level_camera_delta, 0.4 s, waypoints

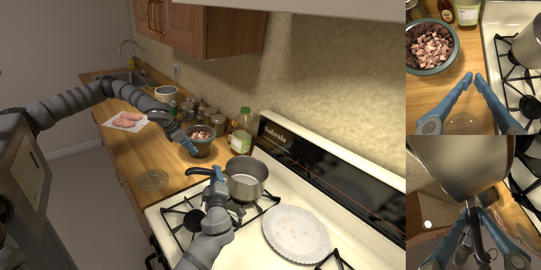R 59 553 597, 3 6 100, -30 95 -5, 10. L -29 580 755, 50 85 18, 32 1 -95, 5. Camera 704, 1 55 84, 100 -2 0

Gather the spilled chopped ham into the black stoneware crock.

R500499500500500498490 L505455562494509516502
